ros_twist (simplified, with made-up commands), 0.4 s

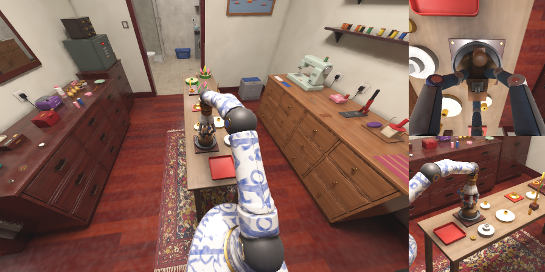R 613 127 916, 0 1 -100, 39 92 1, 55, tips 0 -26 147, 23 12 147, -48 27 147. Base. Head -1 46. Camera -11 150 1508, 71 -1 -70, -2 -100 0

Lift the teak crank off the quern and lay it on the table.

twist: {linear: {x: 0.000, y: 0.001, z: 0.011}, angular: {x: 0.00, y: 0.00, z: 0.00}}
gripper: {position: 0.034}
thumb: {thumb_x: 0.000, thumb_y: 0.030, thumb_z: -0.011}
index: {index_x: -0.036, index_y: -0.022, index_z: -0.018}
middle: {middle_x: 0.049, middle_y: -0.027, middle_z: -0.005}
cmd_vel: {linear: {x: 0.000, y: 0.000}, angular: {z: 0.000}}
head: {pan: 0.00, tilt: 0.00}
